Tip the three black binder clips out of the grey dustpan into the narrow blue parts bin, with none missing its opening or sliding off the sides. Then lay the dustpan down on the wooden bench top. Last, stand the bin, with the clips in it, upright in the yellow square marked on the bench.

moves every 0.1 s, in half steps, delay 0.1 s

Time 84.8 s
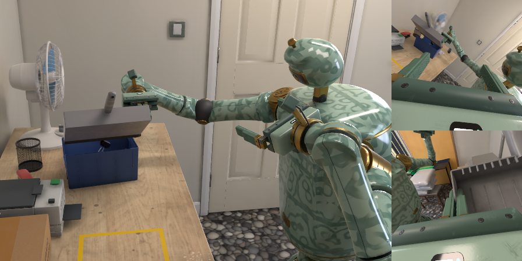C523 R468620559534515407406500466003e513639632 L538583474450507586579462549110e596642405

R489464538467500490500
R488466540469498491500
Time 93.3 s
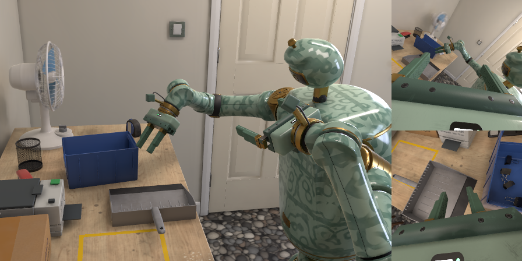C523 R464649564450571450430500571042e524639649 L538583474450506586579462549110e595642405

R453492540500538500500
R453492540502538501500
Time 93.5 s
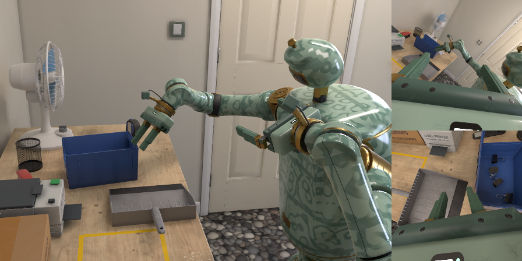C523 R458648568444571458440501580042e524638649 L538583474450506586579462549110e595642405

R453492538502536501500
R461494532500532500500
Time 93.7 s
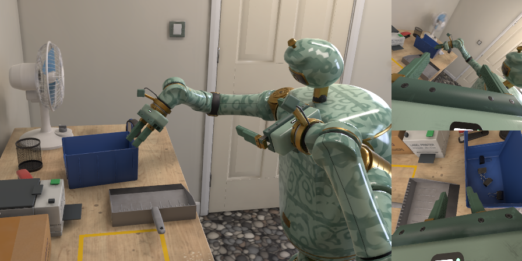C523 R453648572438571466452500588042e523637648 L538583474450506586579462549110e595642405

R472496525500524500500
R483496516500514500500
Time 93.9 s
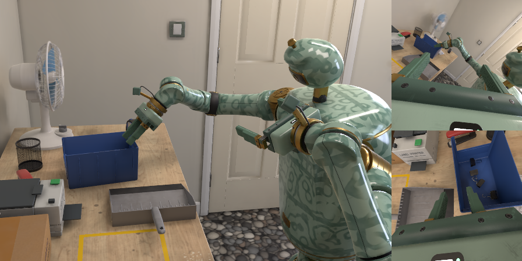C523 R449647575435571473462501592042e521636647 L538583474450507586579462549110e595642405

hold
R499498502
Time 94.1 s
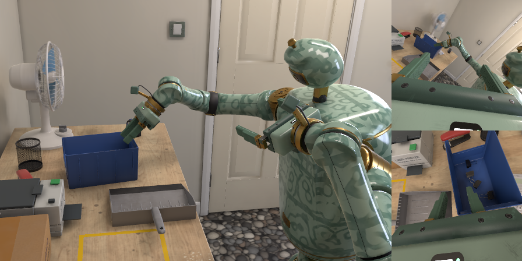C523 R447647577434571475465501594042e521635646 L538583474450507586579462549110e595642405

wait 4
R500500500
hold
hold
hold
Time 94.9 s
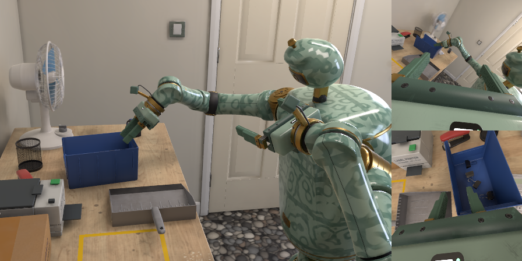C523 R447647577434571475465500594042e521635646 L538583474450506586579462549110e595642405

R499510498
R493520494501500502500
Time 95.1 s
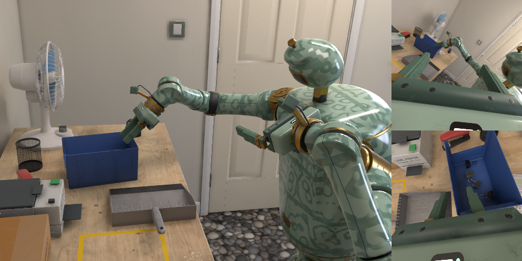C523 R447647577434571475465500594042e521635646 L538583474450506586579462549110e595642405

R488534490
R485544487
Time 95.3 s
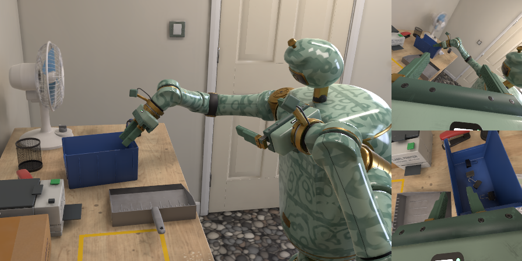C523 R446650576434571476465500594042e521637645 L538583474450506586579462549110e595642405

R485546487e500532485
R487542488
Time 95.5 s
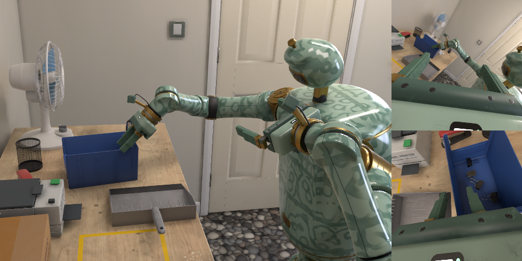C523 R444656574434571476465500594042e520641643 L538583474450507586579462549110e595642405

R490534491
R492528493
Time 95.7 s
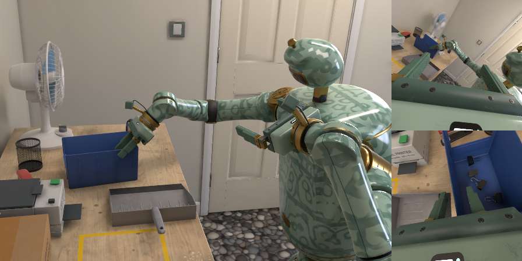C523 R443660573434571476465500594042e520643642 L538583474450507586579462549110e595642405

R493520494499498502500
R497514495
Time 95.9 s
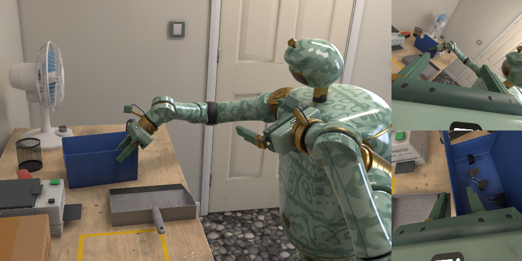C523 R442662572434571475465500594042e520644641 L538583474450507586579462549110e595642405

hold
R500500500
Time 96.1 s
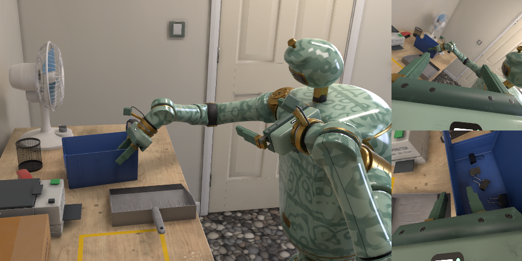C523 R442664572434570475464500593042e520645641 L538583474450507586579462549110e595642405

hold
hold
R502498501500500500460
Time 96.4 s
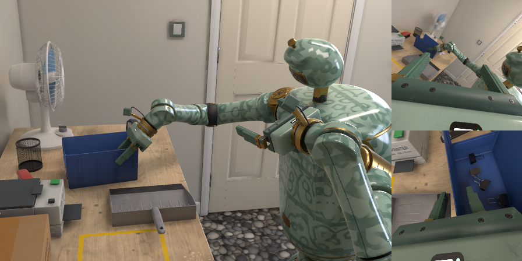C523 R441664572433570475464500593042e520645641 L538583474450506586579462549110e595642405

R502498501500500500460
R500500500500500500473
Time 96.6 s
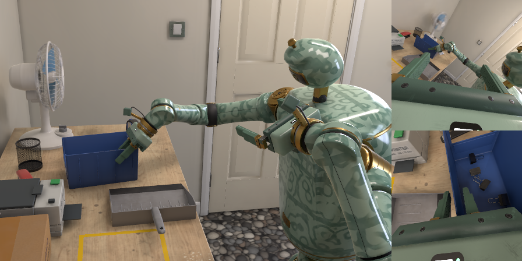C523 R442664572434570475464500593012e520645641 L538583474450506586579462549110e595642405

R500500500
R502498501
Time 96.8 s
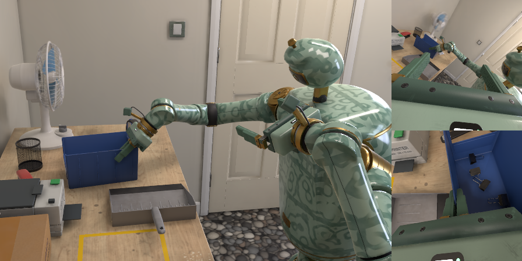C523 R441664572433570475464499593003e520645641 L538583474450506586579462549110e595642405

R502486501e497484503
R502468501500502500500e492468506
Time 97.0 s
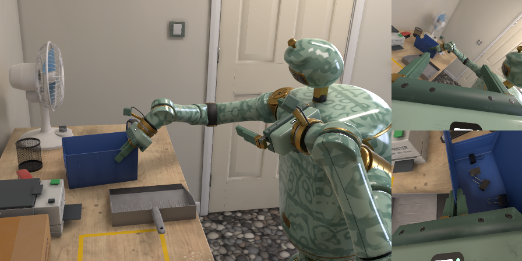C523 R441664572433570475464499593003e520645641 L538583474450507586579462549110e595642405

R499444502
R502422501503500503500
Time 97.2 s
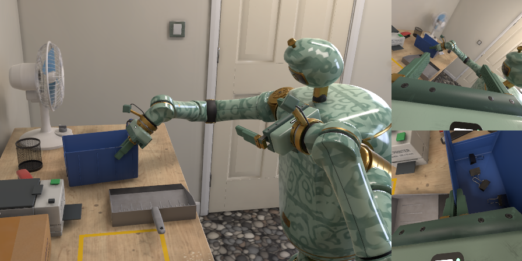C523 R442660572434571476465500594003e520642641 L538583474450507586579462549110e596642405

R502414501505498504500
R502418501e486452498
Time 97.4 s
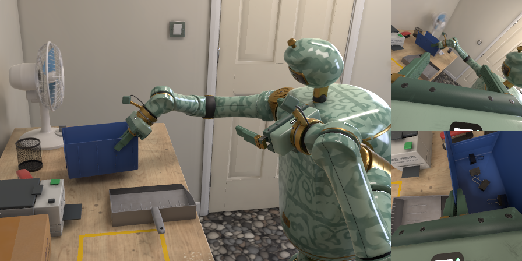C523 R442652572434572476465499594003e518637641 L538583474450506586579462549110e595642405

R500436500e491454502
R500454500e495466503
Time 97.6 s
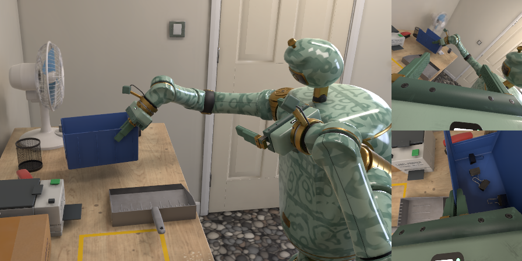C523 R441644572434572477464498593003e516632640 L538583474450506586579462549110e595642405

R500476500
R502490501503500505500
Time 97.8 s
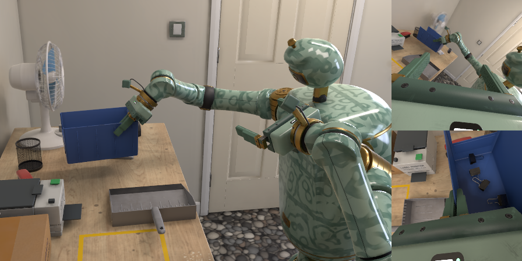C523 R441640572434571477464498593003e515628641 L538583474450506586579462549110e595642405

hold
hold
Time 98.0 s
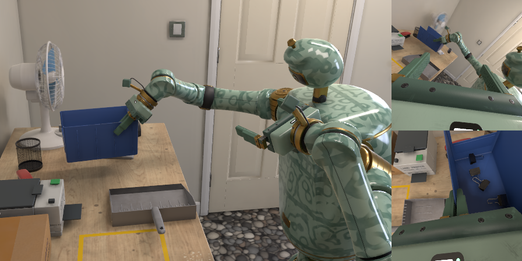C523 R441640572433571477465497593003e515628641 L538583474450507586579462549110e595642405

R512498487501494502500
R526498468501486502500
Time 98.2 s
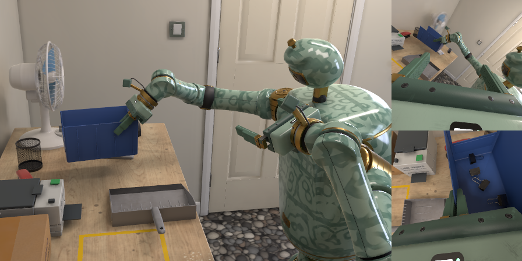C523 R442640572433571477464497593003e515628641 L538583474450506586579462549110e595642405

R543498446501476502500
R554496431501468502500
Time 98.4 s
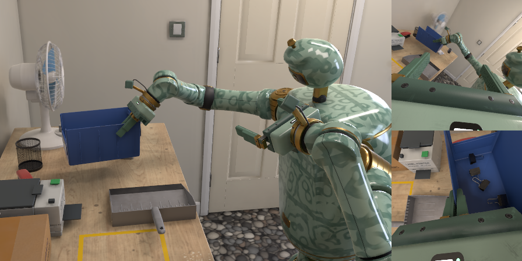C523 R445640568435571473458497591003e515628641 L538583474450507586579462549110e595642405

R561496422502462501500
R559496422502462501500
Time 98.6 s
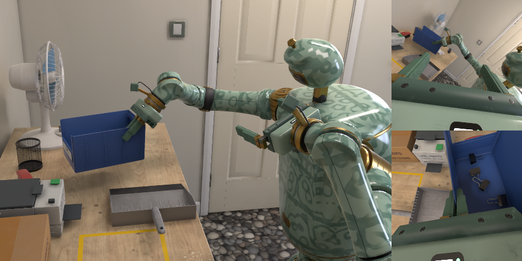C523 R451640560439571464446497584003e515629640 L538583474450507586579462549110e595642405

R557498421501462502500
R557498421501462502500
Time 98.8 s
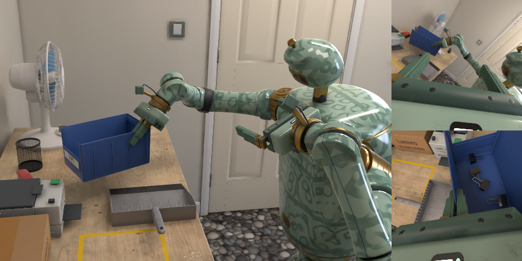C523 R457640551445571456435497576003e514630637 L538583474450507586579462549110e595642405

R553498420501462502500
R546498422501464502500
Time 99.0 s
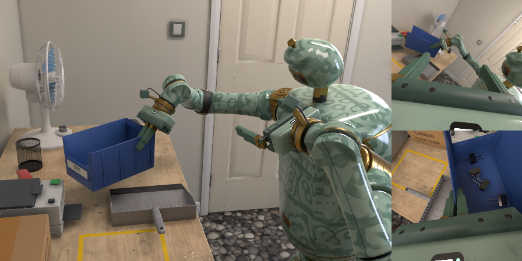C523 R465641540454571447422496563003e511631632 L538583474450507586579462549110e595642405

R538496422501464502500
R534496420499462502500
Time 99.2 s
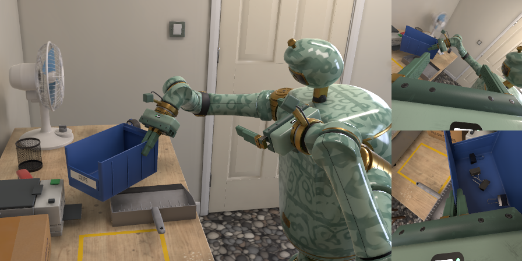C523 R468641534460572443416496555003e510631630 L538583474450507586579462549110e595642405

R529498419499462504500
R524498420499464504500
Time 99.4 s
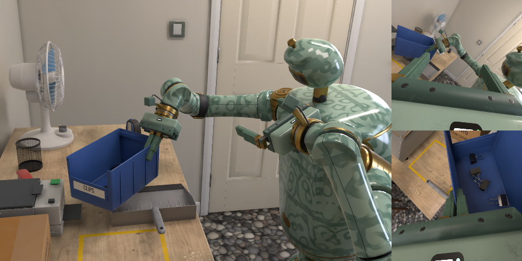C523 R472641523471571436408497539003e507631622 L538583474450507586579462549110e595642405

R518496418501464502500
R515496417499464502500
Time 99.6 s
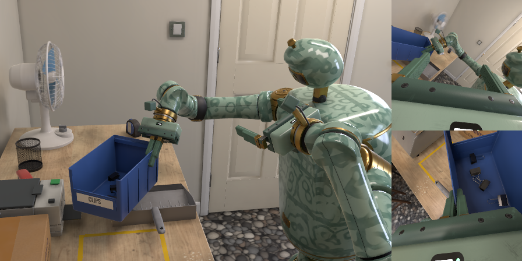C523 R474641517478571434404497529003e506631618 L538583474450507586579462549110e595642405

R509496415499464504500
R506498416499464504500
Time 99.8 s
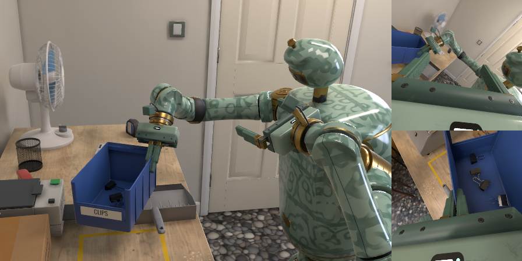C523 R476641508488571431401497515003e504630611 L538583474450507586579462549110e595642405

R502500415499464502500
R500504416499466504500
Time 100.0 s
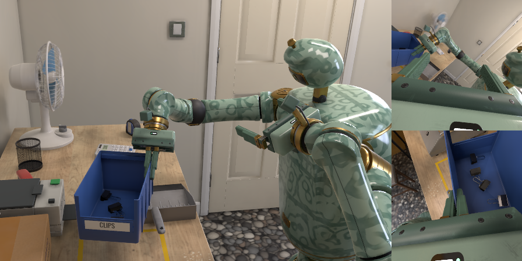C523 R476641498498571430400497500003e503629602 L538583474450507586579462549110e595642405

R500530429499472504500
R499556448499478504500
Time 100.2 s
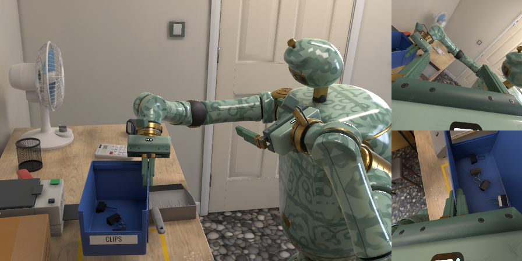C523 R476642489507571430401497487003e503627592 L538583474450507586579462549110e595642405

R498578472499488502500
R496582493
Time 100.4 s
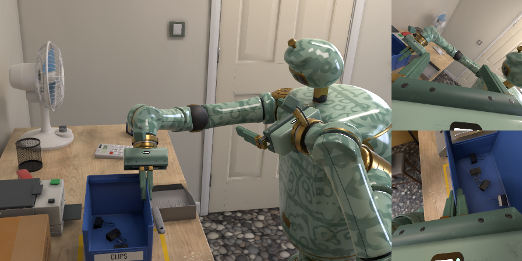C523 R476650484512571431402496479003e504628585 L538583474450507586579462549110e596642405

R498568501
R499546504
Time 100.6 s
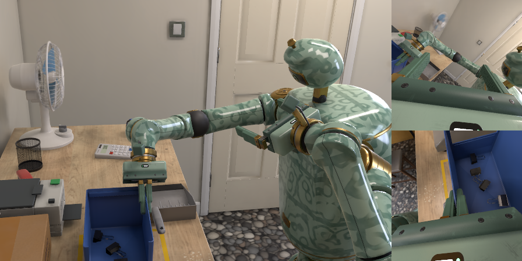C523 R476660484512572431402497480003e505634584 L538583474450507586579462549110e595642405

R501524502
R501514502
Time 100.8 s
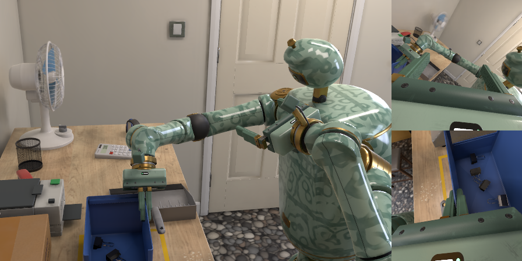C523 R476663484512572431402497480003e505635584 L538583474450507586579462549110e595642405

hold
R500504500
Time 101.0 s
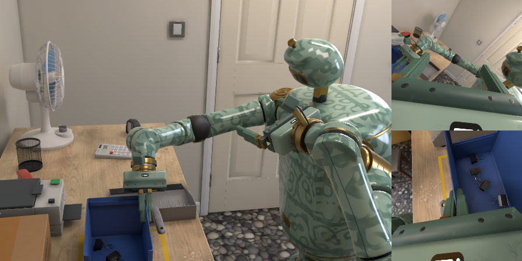C523 R476664484512570430402496480003e506637584 L538583474450506586579462549110e595642405

hold
hold
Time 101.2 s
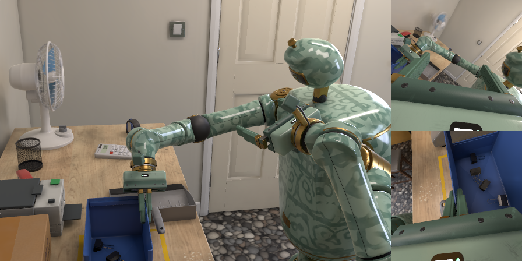C523 R476664484512570430402496480003e506637584 L538583474450506586579462549110e595642405

R500504500502500501540
R500504500502500501540
